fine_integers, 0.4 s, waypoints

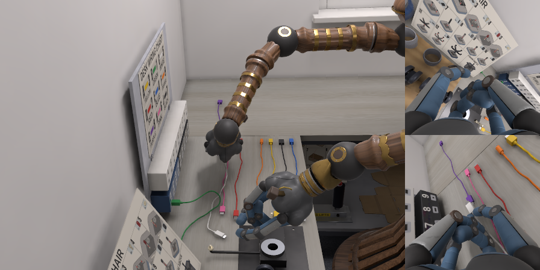R 736 -27 60, 16 -72 -68, -15 66 -73, 0, tips 0 22 142, 12 4 177, 0 -24 104, -10 4 176. L 597 603 242, 78 6 -63, 63 5 78, 0, tips 0 -22 141, 20 0 178, 0 24 105, -20 0 178. Base. Camera 508 1443 962, 17 -85 -49, -98 -17 -6
73590,-2740,6035,-3085,27818,-12145,0,0,2242,14210,1160,352,17664,1,-2441,10436,-1023,428,17592,59734,60255,24184,16305,17688,8464,0,0,-2214,14090,2027,3,17844,-1,2426,10470,-1984,-24,17842,0,0,0

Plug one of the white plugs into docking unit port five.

74134,-1279,7032,-6380,26407,-11562,0,0,3463,12074,-645,343,16461,1,-2549,11338,672,459,16407,59769,60234,24155,16309,17693,8469,0,0,-3388,12169,2024,11,17842,-1,2561,11303,-1936,-24,17777,14,7,0
